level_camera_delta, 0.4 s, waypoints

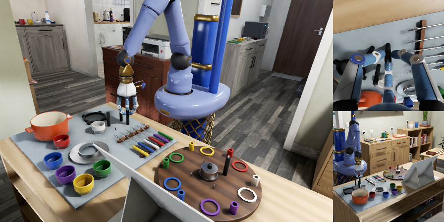R -162 452 909, 1 100 0, 16 0 -99, 15, tips 0 -17 146, 13 8 146, -13 8 146. Base. Camera 531, 2 44 90, 100 -6 0

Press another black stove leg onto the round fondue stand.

R500492500501500500485t500519490i476487484m523487485 B500500500
